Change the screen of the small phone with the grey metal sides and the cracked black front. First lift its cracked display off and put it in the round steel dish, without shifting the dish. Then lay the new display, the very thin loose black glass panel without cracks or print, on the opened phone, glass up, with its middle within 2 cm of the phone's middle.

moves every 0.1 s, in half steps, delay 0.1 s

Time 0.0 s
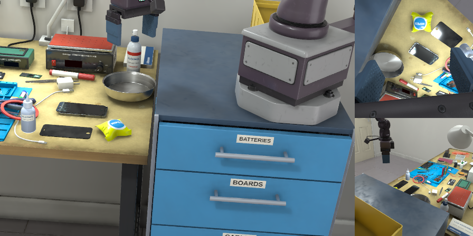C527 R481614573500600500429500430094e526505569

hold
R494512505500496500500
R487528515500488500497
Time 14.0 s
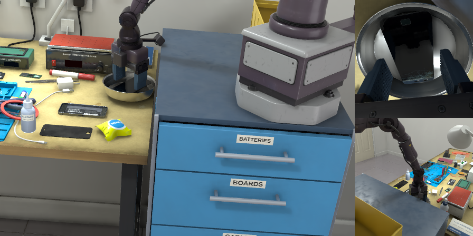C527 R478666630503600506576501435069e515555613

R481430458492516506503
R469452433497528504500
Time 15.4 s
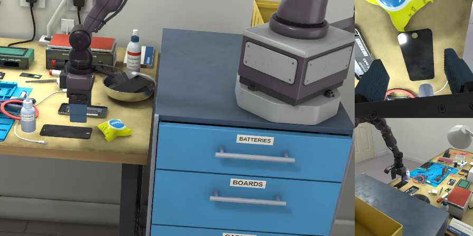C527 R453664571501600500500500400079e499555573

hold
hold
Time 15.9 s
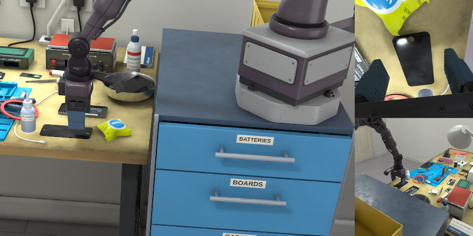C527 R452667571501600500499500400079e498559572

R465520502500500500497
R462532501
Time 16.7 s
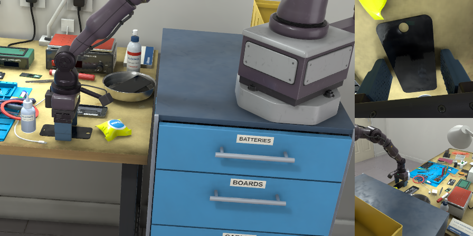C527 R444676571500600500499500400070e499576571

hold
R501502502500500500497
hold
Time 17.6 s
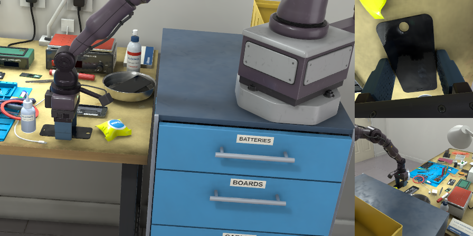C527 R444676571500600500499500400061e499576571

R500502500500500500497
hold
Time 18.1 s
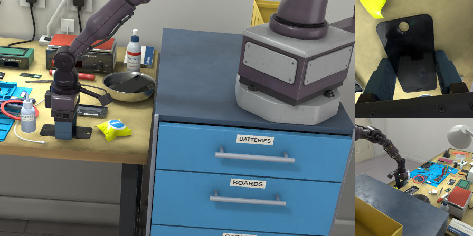C527 R444676571500600500499500400057e499576571

R504458516
R508458547
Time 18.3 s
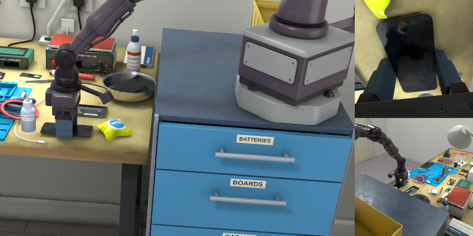C527 R444674572500600500499500400057e499574572

R517474579500502500500
R522490598500504500500
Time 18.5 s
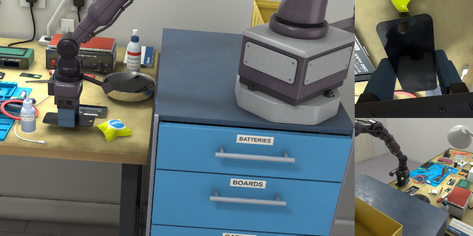C527 R446670578500600500499500400057e498568574

R522502598500504500500
R519508582
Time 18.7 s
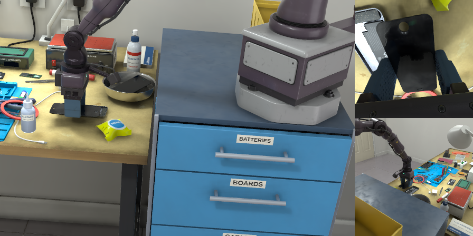C527 R448669589500600500497500400057e499566581

R513506563500502500500
R508502534
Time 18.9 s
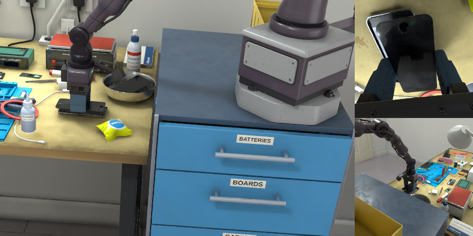C527 R450670597500600500496500400057e501567587

hold
hold
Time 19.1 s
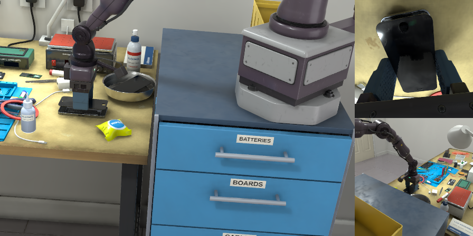C527 R450670600500600500496500400057e502567589

R500512500
R500522500
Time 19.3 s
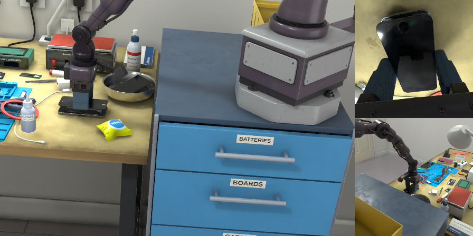C527 R450670600500600500496500400057e502567589

R500522500
R499516498
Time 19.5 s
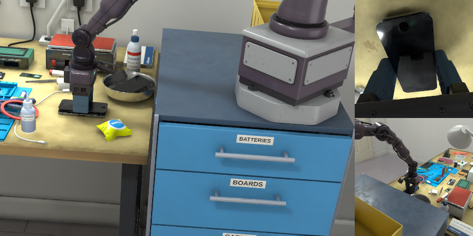C527 R450673600500600500496500400057e502570589

hold
R500502500
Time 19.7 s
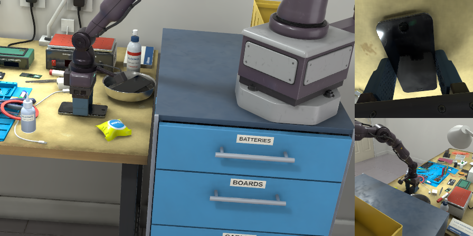C527 R450674600500600500496500400057e502572589

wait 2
R500500500500500500513
hold
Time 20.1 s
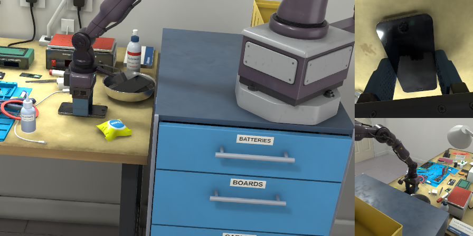C527 R450674600500600500496500400057e502572589

hold
hold
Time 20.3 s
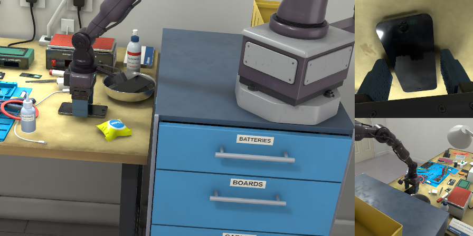C527 R450674600500600500496500400070e502572589

R500492500500500500504
R500476500
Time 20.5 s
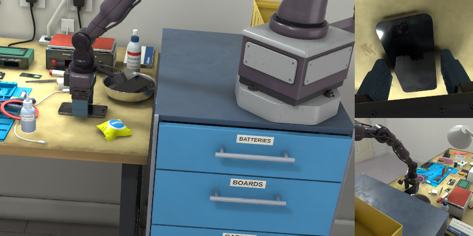C527 R450674600500600500496500400070e502572589

R498456501500500500508
R500438500
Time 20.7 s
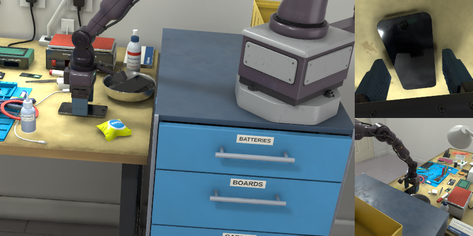C527 R450672600500600500496500400074e502570589

R500426500500500500508
R500422500
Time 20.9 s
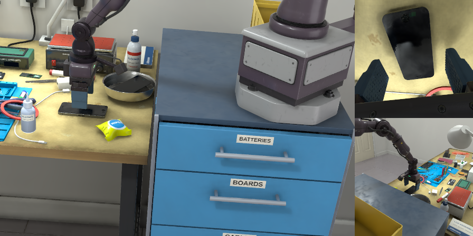C527 R450666600500600500496500400082e502563589

R500430500499500498504
R500448500
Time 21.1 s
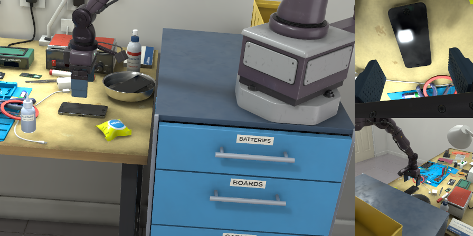C527 R450657600499600500496500400090e502555589

R500468500
R500486500
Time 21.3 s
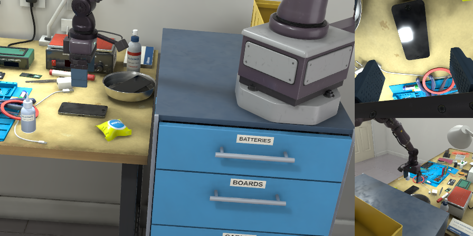C527 R450651600500600500496500400094e503550589

hold
hold
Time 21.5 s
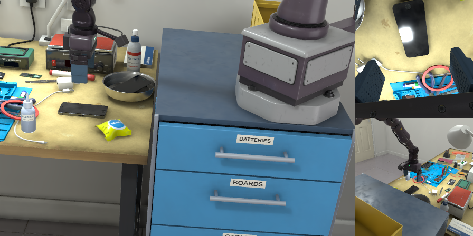C527 R450649600500600500496500400094e503549589

hold
hold
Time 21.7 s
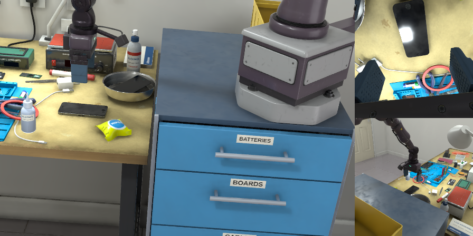C527 R450649600500600500496500400094e503549589

hold
hold
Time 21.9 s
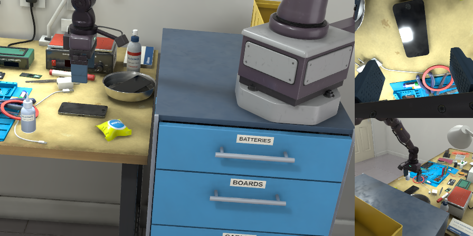C527 R450649600500600500496500400094e503549589

hold
hold
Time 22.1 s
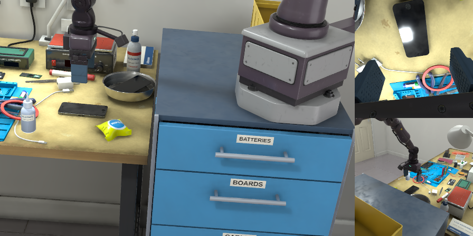C527 R450649600500600500496500400094e503549589

hold
hold
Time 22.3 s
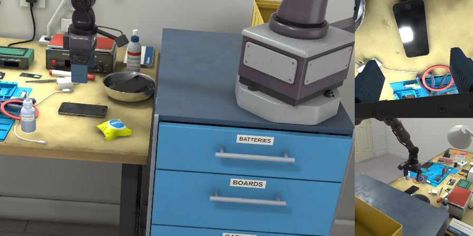C527 R450649600500600500496500400094e503549589

done
